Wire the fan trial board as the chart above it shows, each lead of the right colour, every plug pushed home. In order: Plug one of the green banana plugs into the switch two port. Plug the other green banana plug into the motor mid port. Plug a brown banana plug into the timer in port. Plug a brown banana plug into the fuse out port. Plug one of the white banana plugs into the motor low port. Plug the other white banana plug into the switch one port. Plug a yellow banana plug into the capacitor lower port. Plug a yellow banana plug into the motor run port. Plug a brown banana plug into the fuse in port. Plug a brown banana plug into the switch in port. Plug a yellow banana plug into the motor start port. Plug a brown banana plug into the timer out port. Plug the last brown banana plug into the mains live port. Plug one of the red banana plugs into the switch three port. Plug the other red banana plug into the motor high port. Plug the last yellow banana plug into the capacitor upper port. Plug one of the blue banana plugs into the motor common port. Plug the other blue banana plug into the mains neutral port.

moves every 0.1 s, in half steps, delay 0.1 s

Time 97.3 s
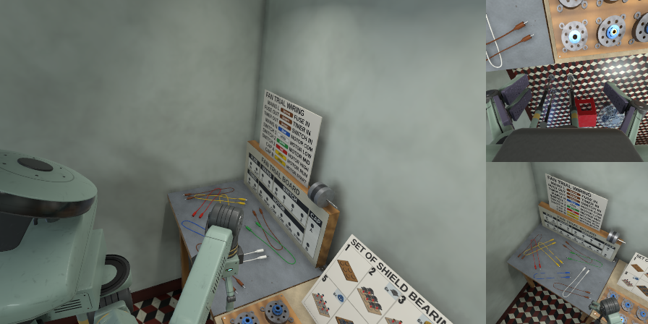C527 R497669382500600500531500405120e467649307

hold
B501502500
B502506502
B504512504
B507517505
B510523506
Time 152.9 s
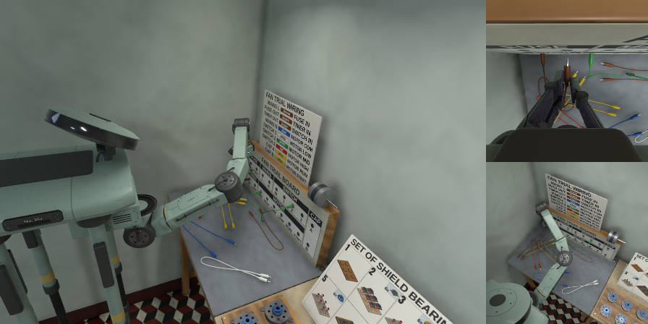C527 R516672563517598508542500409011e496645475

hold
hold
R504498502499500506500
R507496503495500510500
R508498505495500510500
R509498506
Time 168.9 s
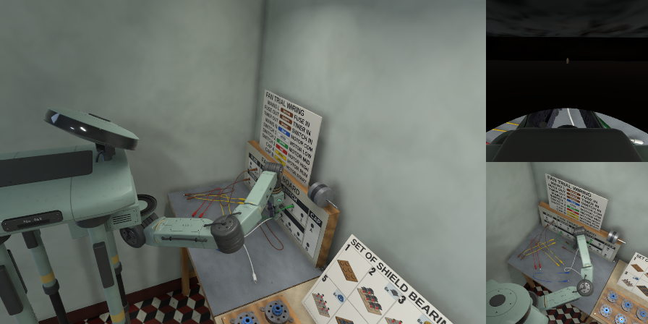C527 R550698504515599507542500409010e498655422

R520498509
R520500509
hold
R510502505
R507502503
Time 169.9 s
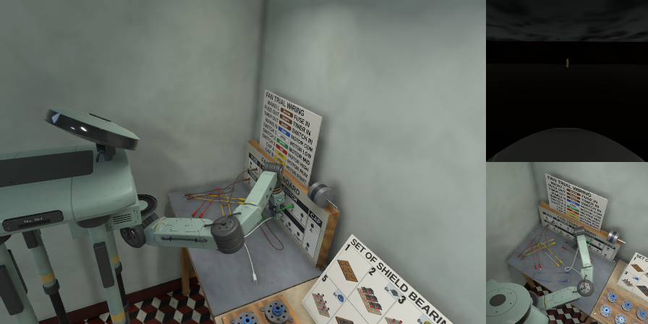C527 R551697505517598508542500409010e498655421

hold
hold
hold
hold
hold
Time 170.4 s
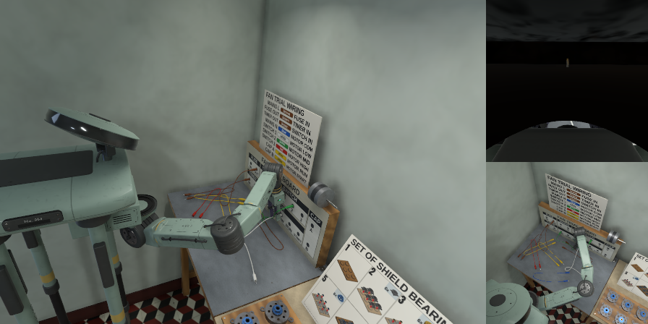C527 R551697505518598509542501409025e498655421

R500482500500502500515
R497460499
R496430498
R493406497
R492386495
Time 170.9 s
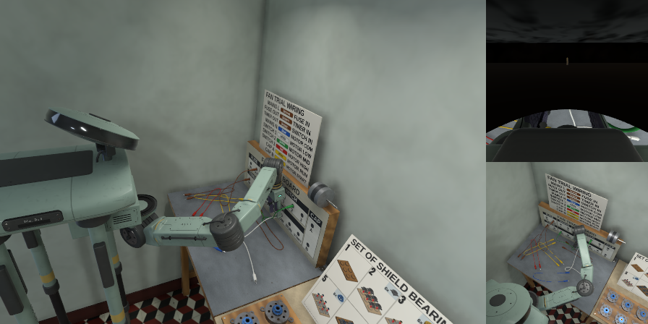C527 R550687504518598509542501409040e496649423

R488384489498504501500
R478408457498528501500
R469438423498554501500
R468478400499570503500
R466510392500576504500
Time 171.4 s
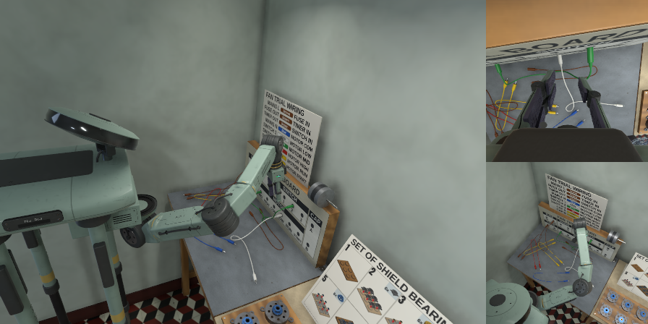C527 R545663493519598504517501401040e488637417

R465534387499580506500
R466544385499582506500e444492422
R467548386500582504500e442496425
R465550387502582503500e453524425
R465548387503580505500e456534429
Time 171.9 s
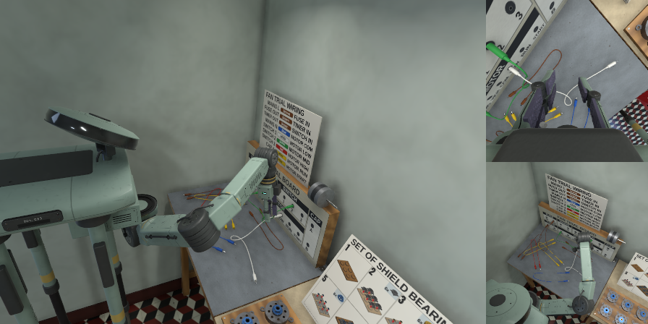C527 R537671466515599493453501412040e476635400

R467548386503580505500e452536431
R468544388502578503500e446530437
R469544397502574503500
R476548420501558502500
R483556442501542502500
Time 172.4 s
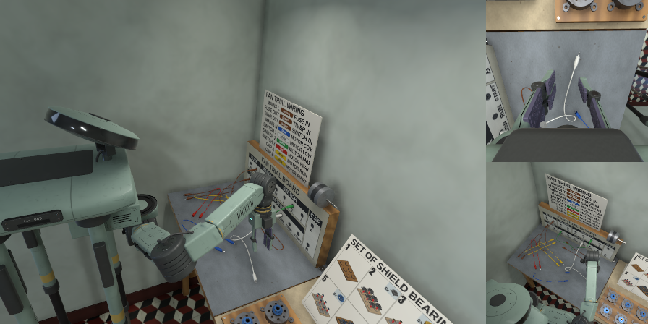C527 R528683437506599489406501465041e462643382

R491548470501522502500
R497536488
R499518498
R500506500
hold
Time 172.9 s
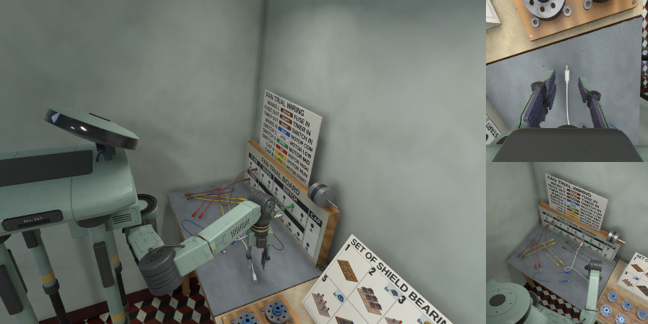C527 R525694429502599489401500484041e457648377

hold
R497506511
R497516521498500501500
R496534528
R497548525498498501500
R498556515
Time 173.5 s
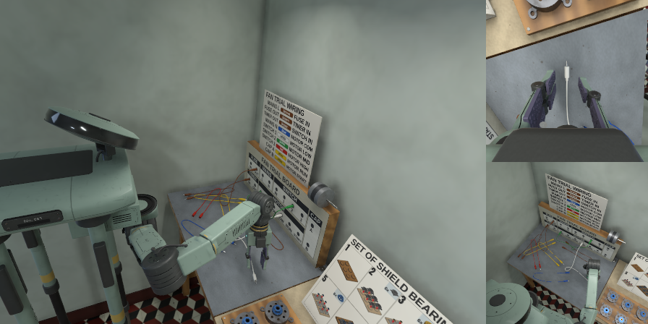C527 R525699433502599488401500484040e460650378

R500556507
R500544500
R498528501
R499516498
R500508500
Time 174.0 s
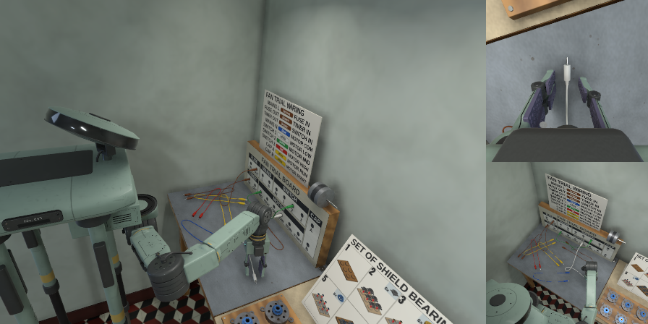C527 R524710435502599487401499483041e461654377

hold
hold
R500502500500500500460
hold
hold
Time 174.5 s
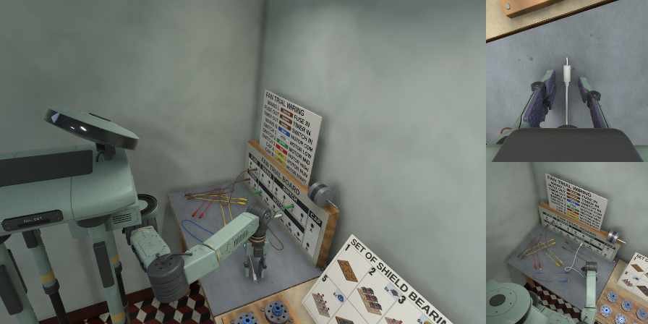C527 R524711435502599487401500484040e461654377

hold
hold
hold
hold
hold
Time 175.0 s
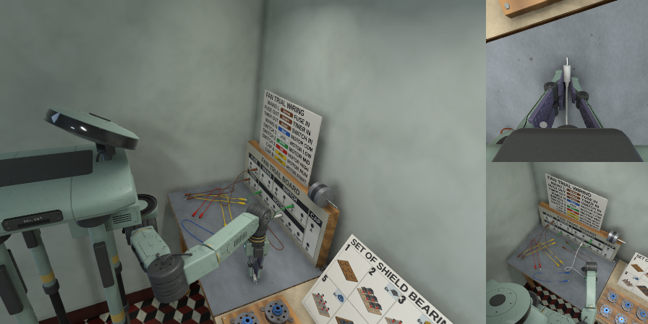C527 R524711435502599488401500484011e461654377

hold
hold
hold
hold
R500484500
R498464501499498498500
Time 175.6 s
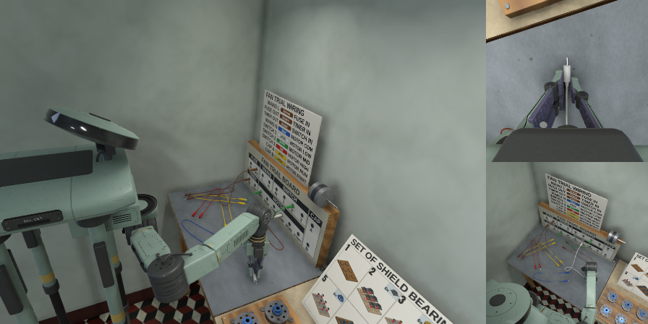C527 R524711435502599487401500484011e461654377

R497438511499490498500
R500422523500478500500
R508420551498458501500
R516428575497438499500
R521438591497428499500
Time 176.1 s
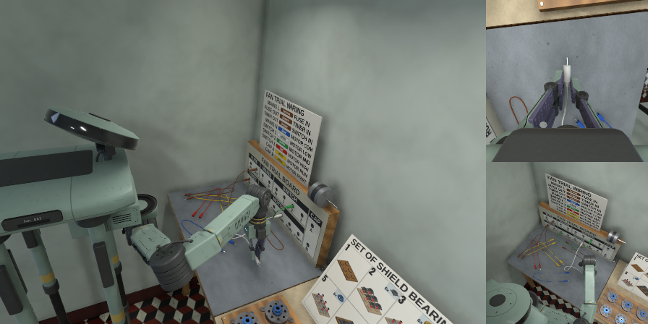C527 R525693443506599488408500461011e463648381

R522446592497426499500
R523446594499424498500
R522448592498426497500
R522450592500426496500
R523450594500424496500
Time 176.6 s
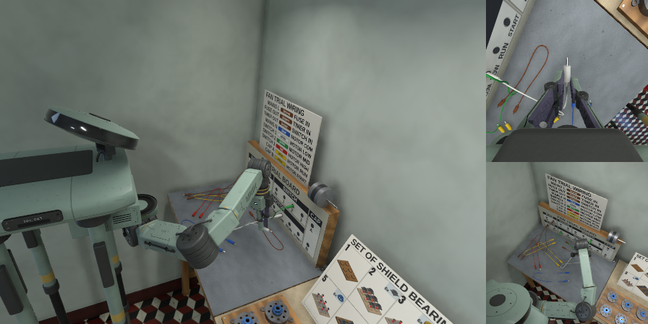C527 R531678467514599492454499411011e478644395

R525450593501424497500
R525452593501424497500
R525462590501426497500
R529474588501428494500
R533502572502446496500
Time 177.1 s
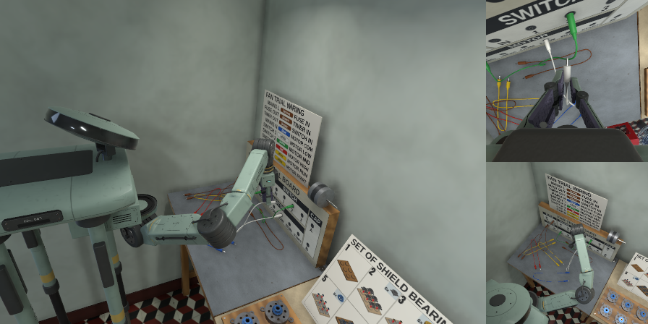C527 R539666494518598505527500404011e492643417

R534526552501468497500
R530534529501484497500
R517526513
R508514505
R503506501
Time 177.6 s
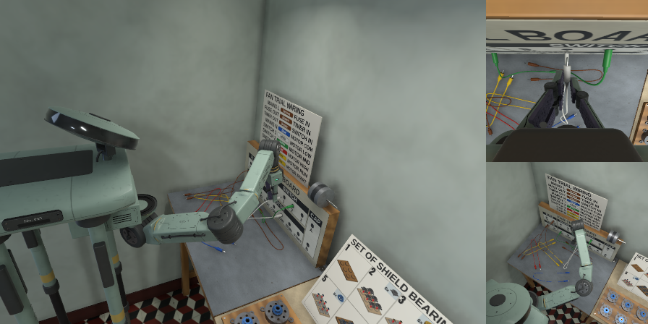C527 R545672502518598508542500409011e496647423

hold
hold
hold
hold
R501500502499500503500
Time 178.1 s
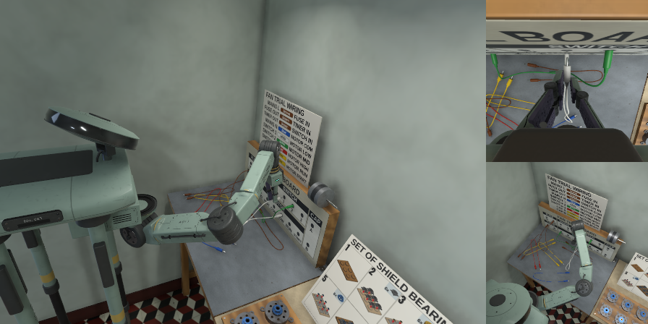C527 R545672502518598508542500409011e496647423

R504500502499500506500
R508498505496500509500
R509498504495500508500
R509498504496500505500
R510500505
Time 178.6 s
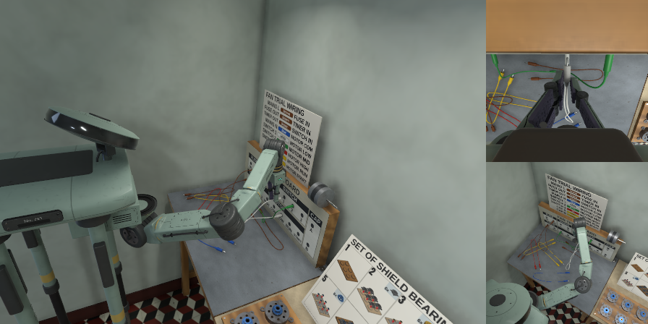C527 R546672502512599506542500409011e497646427

R510500505
R510502505501500497500
R511500503
R512502504502500496500
R512502504505500492500
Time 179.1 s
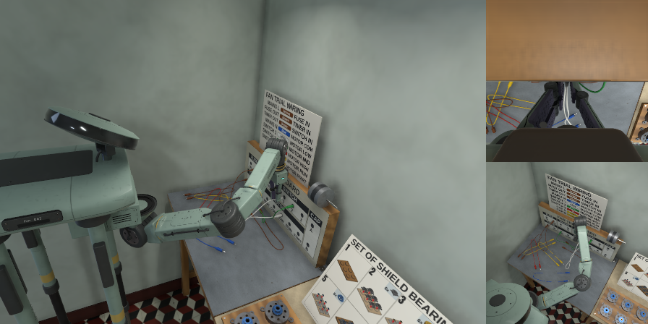C527 R549672504513599505542500409011e497646429

R512502504505500490500
R515500505
R517500508503502493500
R517500508
R516500507
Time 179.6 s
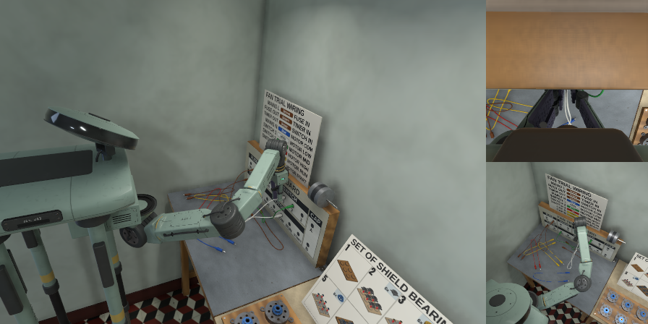C527 R550672504516598507542500409011e497647429

R516502507
hold
R509504504
R507504503
R503502501
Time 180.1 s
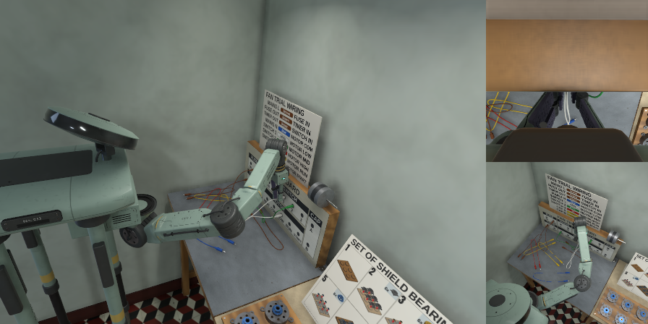C527 R551672504517598507542500409011e497647429

R500502500
hold
hold
hold
R502502499500500500514
hold
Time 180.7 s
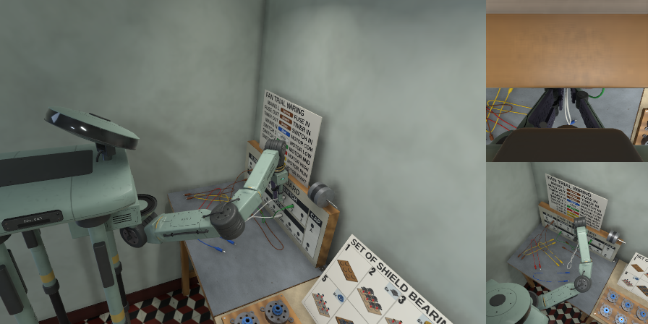C527 R551672504518598508542500409011e497647428

hold
hold
hold
hold
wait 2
R492486498500500500515
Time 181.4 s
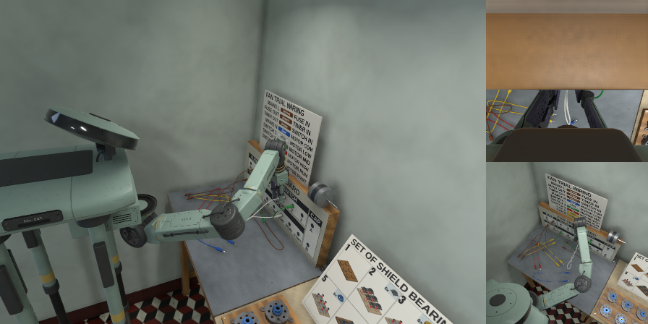C527 R551672504518598508542500409025e497647428

R482472497500502500500
R462458507500508500500
R447454524499514503500
R436468556498524504500
R431488583499534506500
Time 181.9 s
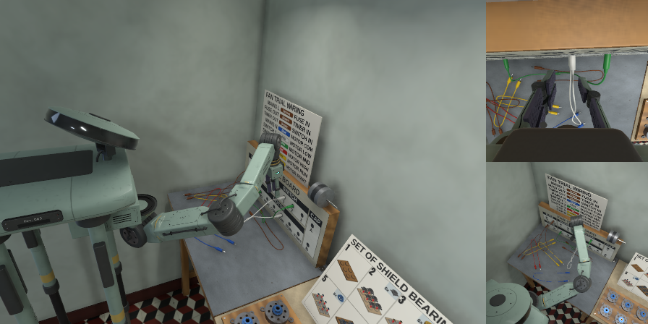C527 R544664506518598507537500407040e495642429

R431500597499540506500
R431500597500540504500
R431502597500540504500
R433508593500538504500
R441532584500534504500
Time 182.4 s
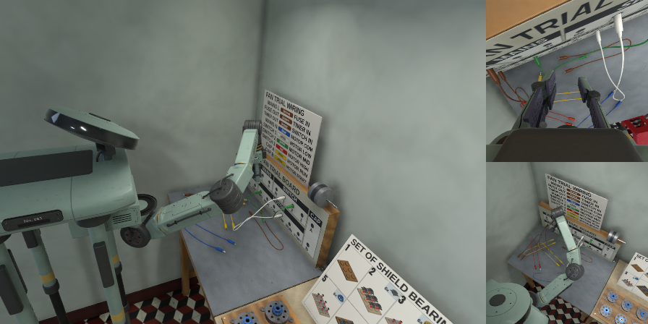C527 R525663530515599500503500400040e495635448

R454560566502528503500
R472588541501518502500
R487600520501508502500
R494594506
R498576501
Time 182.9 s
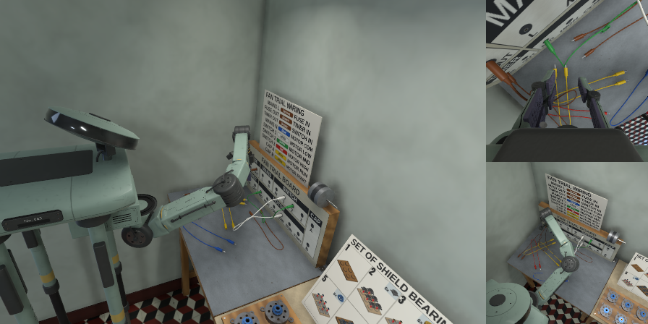C527 R515680546513599497481499402040e497640460

R498556501
R501538502
R502518499
hold
hold
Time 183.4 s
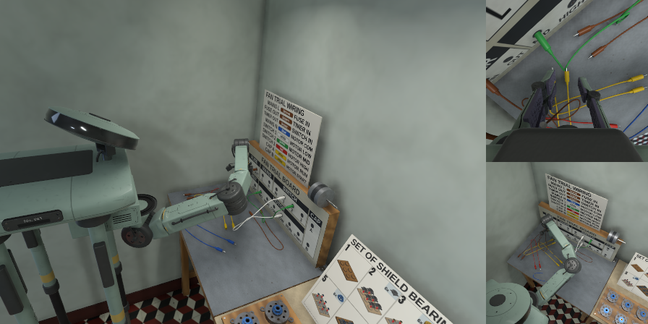C527 R515694546512599497481500402040e500646458

R500500500
R498502501500500500493
R489508502500498500500
R479516504500496500500
R472532504500494500500
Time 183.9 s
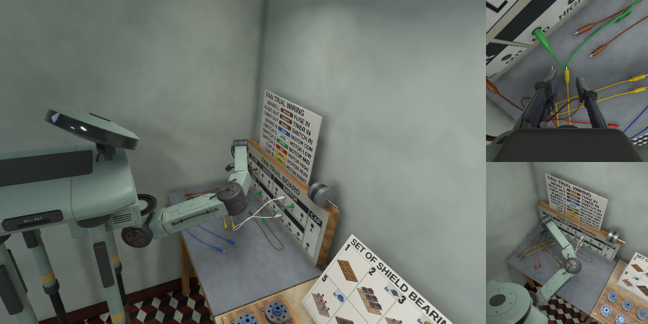C527 R512695546512599498483500402033e500646458

R472548504500492500500
R483556503
R494556501
R498544501
R500530500
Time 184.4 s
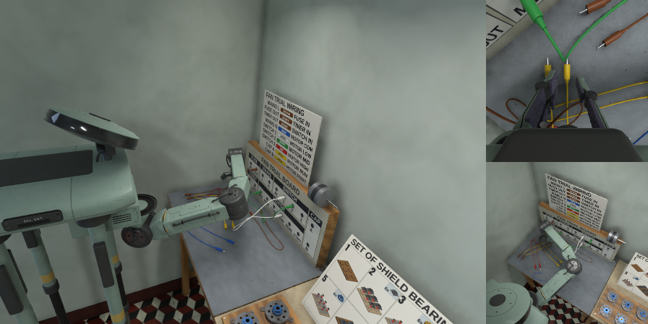C527 R508708547513599498486500401033e502651458

R500516500
R500510500
hold
hold
R500502500500500500467
hold
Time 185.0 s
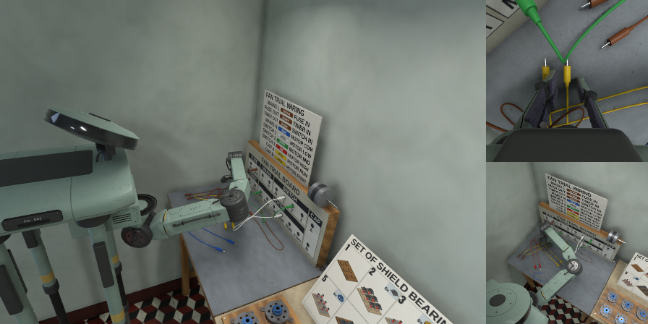C527 R508711547513599499486500401033e502653457

hold
hold
hold
hold
hold
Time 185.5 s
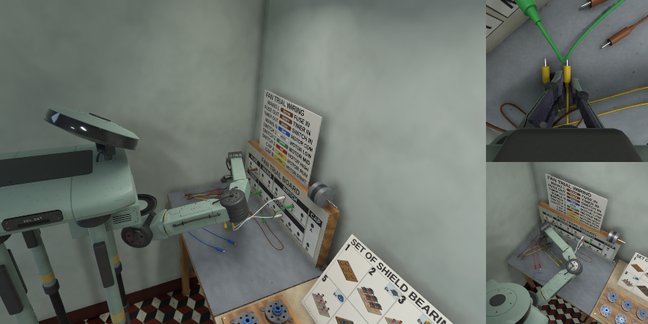C527 R508711547513599499486500401011e503653457

hold
hold
hold
R499478498
R496452498500498500500
